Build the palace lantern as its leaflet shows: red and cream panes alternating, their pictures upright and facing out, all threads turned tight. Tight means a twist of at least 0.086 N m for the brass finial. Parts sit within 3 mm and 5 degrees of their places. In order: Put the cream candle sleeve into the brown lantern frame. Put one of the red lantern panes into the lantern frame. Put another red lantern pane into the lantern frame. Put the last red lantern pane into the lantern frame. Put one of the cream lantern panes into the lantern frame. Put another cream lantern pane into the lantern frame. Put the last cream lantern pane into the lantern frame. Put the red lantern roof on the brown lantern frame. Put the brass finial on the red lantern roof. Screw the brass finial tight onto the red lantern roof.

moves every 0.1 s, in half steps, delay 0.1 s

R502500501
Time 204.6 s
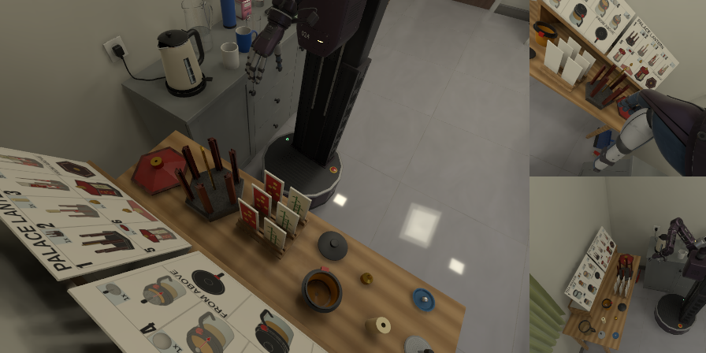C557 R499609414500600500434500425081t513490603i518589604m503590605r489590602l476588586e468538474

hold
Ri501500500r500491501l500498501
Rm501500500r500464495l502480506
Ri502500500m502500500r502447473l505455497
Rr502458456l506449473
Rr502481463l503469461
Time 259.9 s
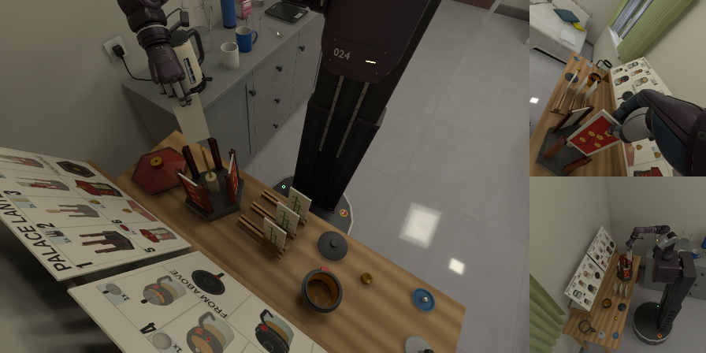C557 R450597370506599487544485411000t513533604i520545605m506545605r491535547l482535543e455562458

R503500497500500500500
hold
R502500499i499494498m499493496r500501500
hold
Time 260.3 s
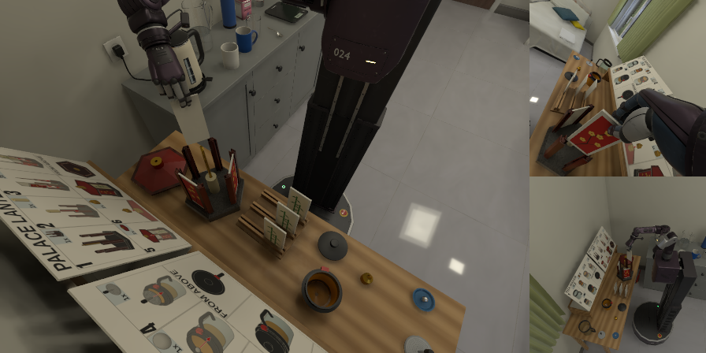C557 R450597370506599487543486411000t513533604i520545605m506545605r491535547l482535543e454562458

R502502499
R502506499501498502500
R501508496
R501508496501498502500
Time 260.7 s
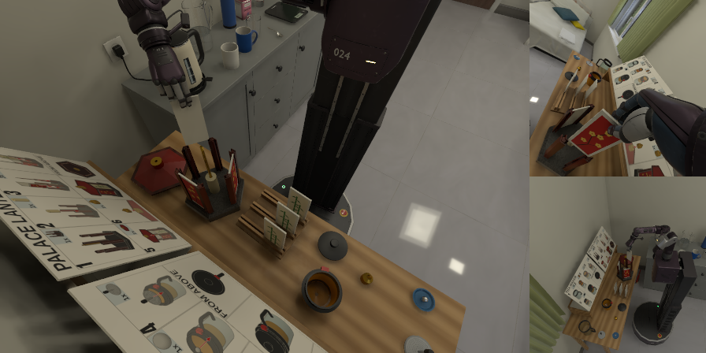C557 R450598370506599487544486411000t513533604i520546606m505545605r491536547l482535543e454562457

hold
R502504499
R502506499
R502510499
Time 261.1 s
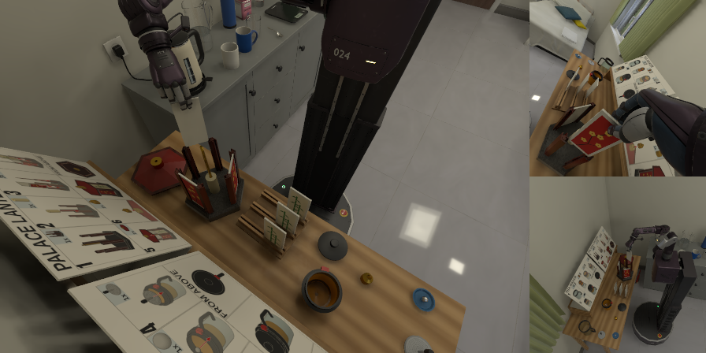C557 R450599370505599488545487412000t513533604i520546606m505545605r491536547l482535543e454562457

R502512499
R502514499
R502514499
R502514499
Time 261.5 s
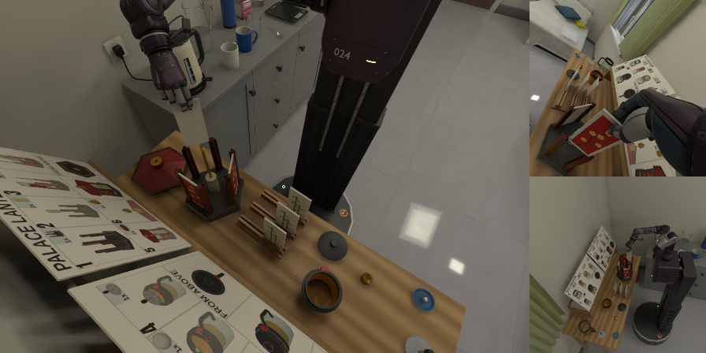C557 R450600370505599487545486412000t513534604i520546606m505545605r491536547l482535543e454561457

R502514499
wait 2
Rm500494498
hold
R504508501
R504502501
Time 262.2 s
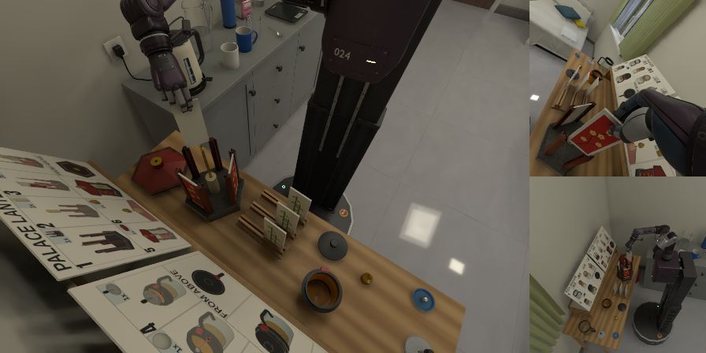C557 R450601369505599487545486412000t512534604i520546606m506545605r491536547l482535543e454561457

R502496501
R502490499
R503486497
R503488497i498492497m498492496
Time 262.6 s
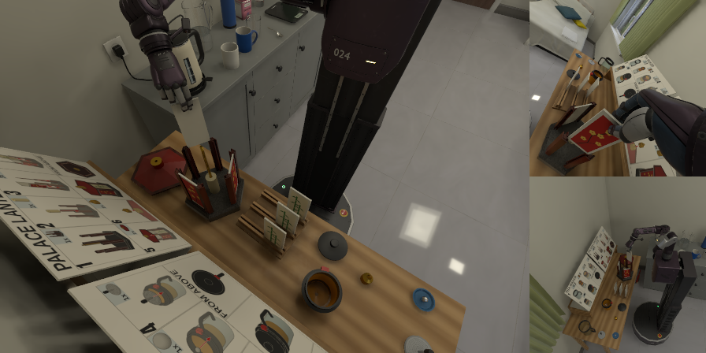C557 R450600370505599488545487412000t513534604i520546606m506546606r491536547l482535543e454561457

R502492499
hold
hold
hold
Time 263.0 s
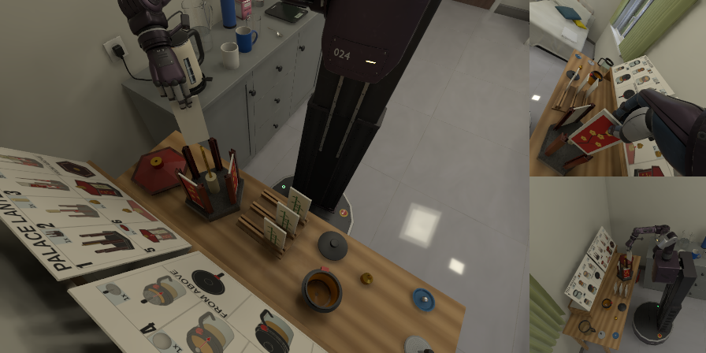C557 R450598370505599488545487412000t513534604i520546606m504545606r491536547l482535543e454561457

R503502497501498502500
R503504497501496502500
R502506499501494502500
R501506498502496501500
hold
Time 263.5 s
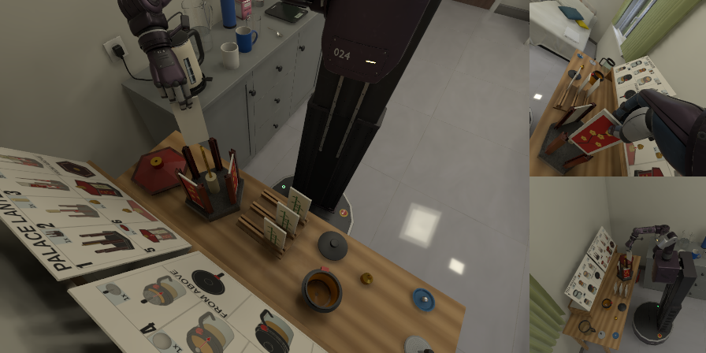C557 R450599370504599489547488413000t513534604i520546606m504545606r491536547l482535543e454561457

R502502499
R502506499
R502510499
R502512499
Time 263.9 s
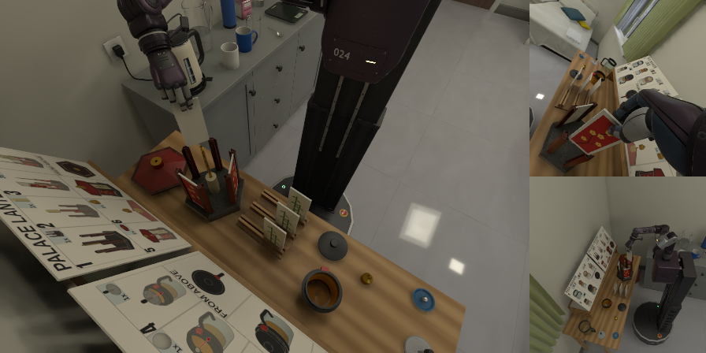C557 R450600370504599489548488413000t513534604i520546606m504545606r491536547l482535543e453561457

R502512499
R501510498
R501506498
hold
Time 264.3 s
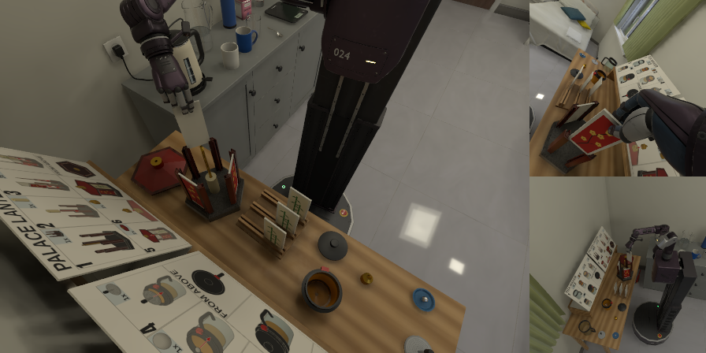C557 R450603370504599489548488413000t513534604i520546606m504545606r491536547l482535543e453561456

hold
hold
R502514499499498502500
R502530501e502508501
R502552501e501508498
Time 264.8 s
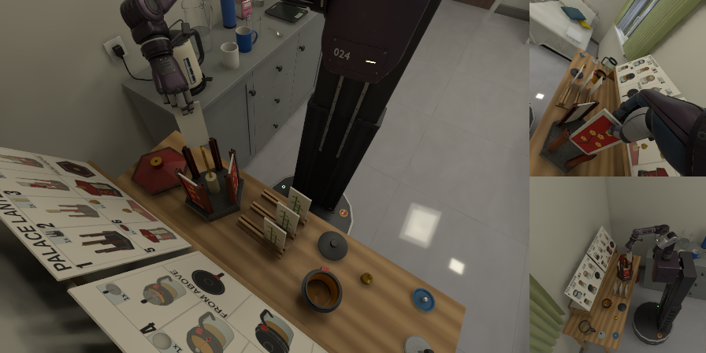C557 R450604370504599489548489413000t513534604i520546606m504545606r491536547l482535543e453561457

R502566499
R502578499
R502582499e482480478
R502584499e474474467
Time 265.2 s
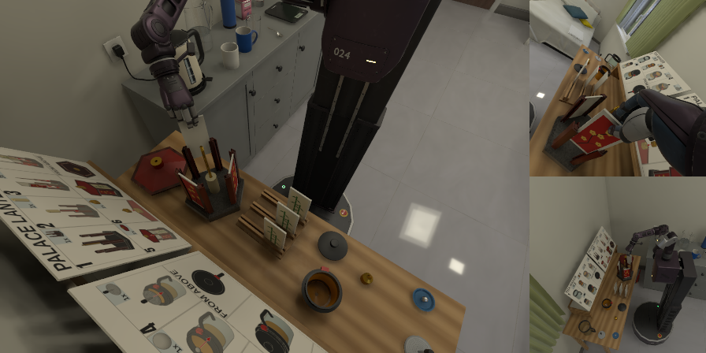C557 R450618370504599489549488413000t513534604i520546606m504545605r491536547l482535543e452560454

R502580499e471478458
R501568498e476488462
R501552498e481492467
R502536499e485494475
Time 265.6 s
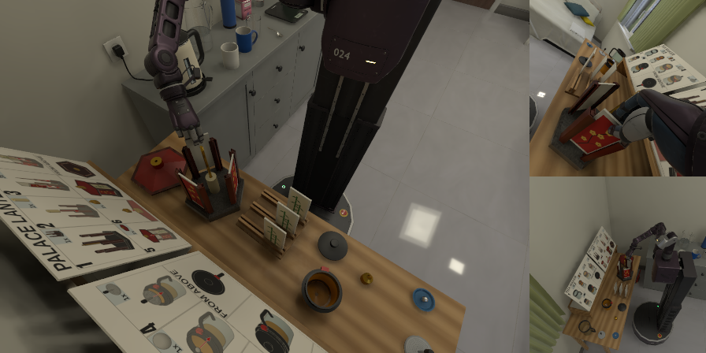C557 R450633370504599489549489413000t513534604i520546606m504545605r491536547l482535543e447556447

R502524499t501513495m501494497
R502512499
hold
hold
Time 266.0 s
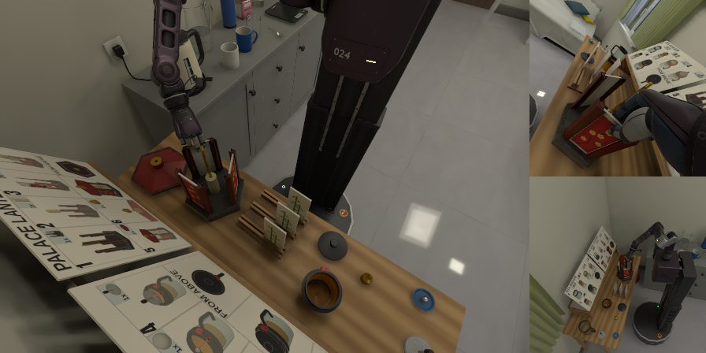C557 R450638370504599489548489413000t513534604i520546606m506545606r491536547l482535543e445556444

Rt501510496i499494497m499495497
Rt500503499i500498499m500498499
Rt500499500i500501500m500501500
Rt500497500i500503500m500503500
Rt500495500i500505500m500505500
Rt500485500i499514500m500515500r500498502l500499503
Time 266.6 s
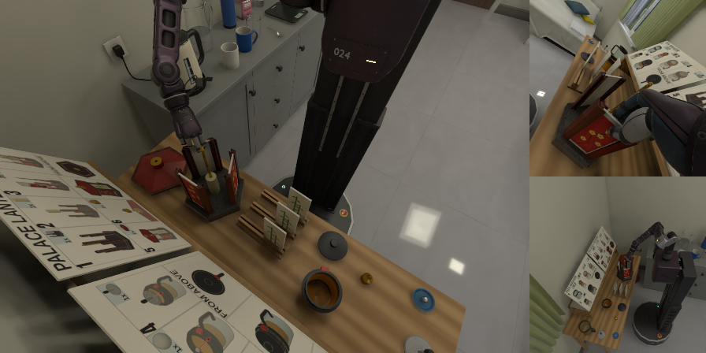C557 R450638370504599489548489413006t513531604i520549605m506549605r491536547l482535543e445556444

Rt500488500i500511500m500512500r500498505
Rr500500504l501498505
Rr500500503l500500503
Rl500500502
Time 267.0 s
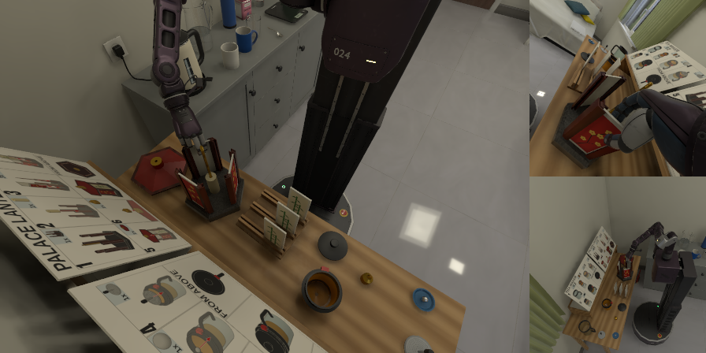C557 R450638370504599489548489413029t513519604i520560605m506560606r491534552l482533548e445556444

Rr500500502l500500501
Rl501500501
R502494499r500500502l501500501
R502476499
R502454499l500500501
R502424501r500500501
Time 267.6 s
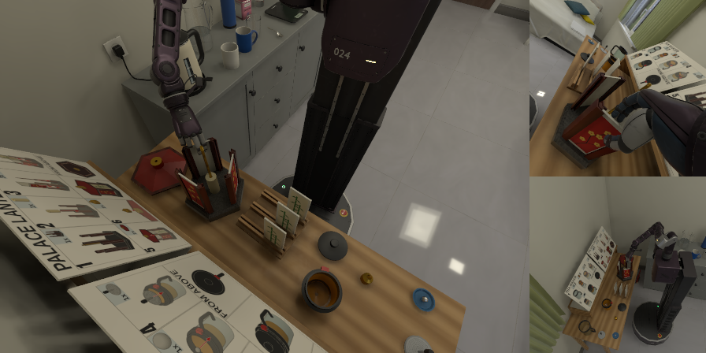C557 R450635370504599489549489413030t513518604i520560605m506560606r491534554l482533549e447556447

R507402498500496500500
R527406487501480498500r500499501
R550432473501462498500
R568466462501448498500
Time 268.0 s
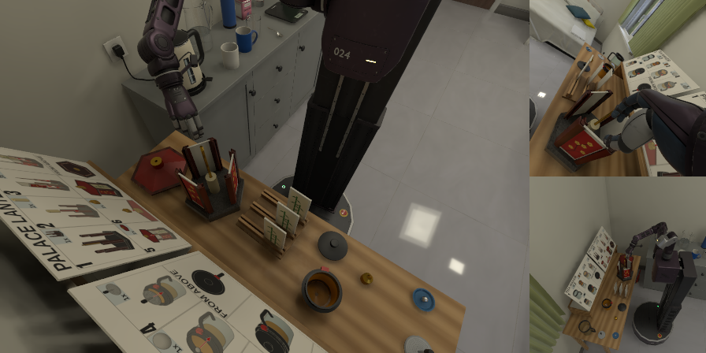C557 R453618369505599489555488418030t513518604i520560605m506561606r491534556l482533550e449555450

R573490457501440498500
R575508458501438498500
R577516460501440498500
R577518460501440498500
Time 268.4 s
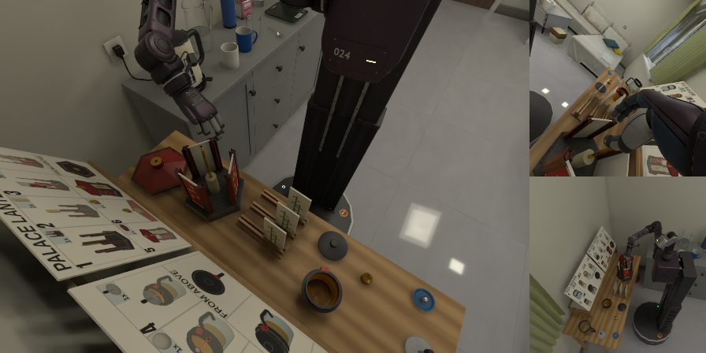C557 R467616361509599492584488446030t513518604i520560605m506561606r492533556l482533550e441553434

R577518460501440498500
R577518458499440498500
R577518458499440498500
R577518460500440500500
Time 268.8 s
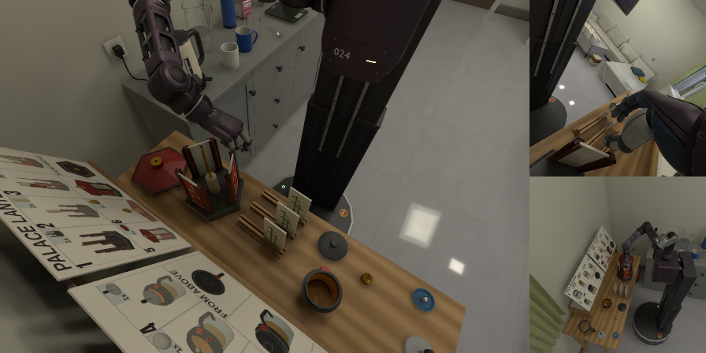C557 R483620353513599497598487485030t513518604i520560605m506561606r492533556l482533550e437554410

R578518461500440500500
R578518461500440500500
R578518461501440498500
R579518459501440498500e551520371
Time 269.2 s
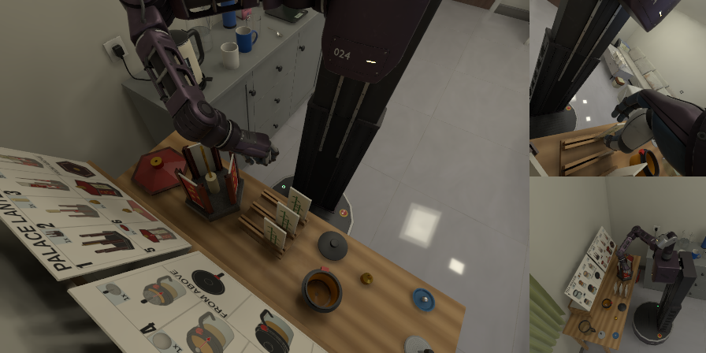C557 R498624345513599503596487526030t513518604i520560605m506561606r491533556l482533550e442558384

R578518461500440500500e563512373
R578520461500440500500e574510378
R574522463500444500500e580518394
R564528469500452500500e579514411
